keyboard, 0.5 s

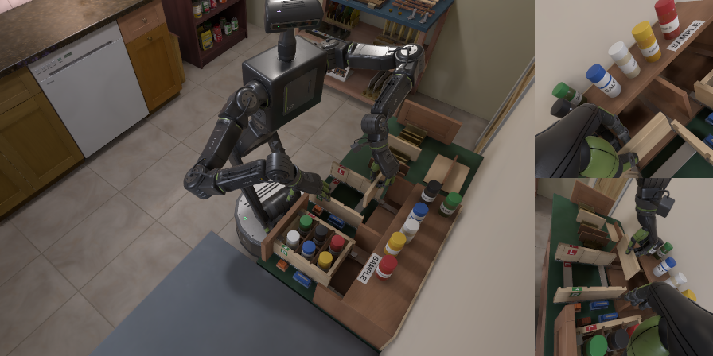R 123 949 656, 0 100 1, 98 0 22, 96, tips 15 -12 123, 21 106 124, 4 106 125, -13 107 122, -28 104 102. L 378 997 744, -8 100 4, -65 -8 75, 5, tips 19 -36 125, 22 -58 122, 2 -54 122, -10 -40 66, -21 -39 60. Base. Camera 1213, 0 79 61, 100 1 0

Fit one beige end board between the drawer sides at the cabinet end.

L> a2 f19 s10 q2 x5
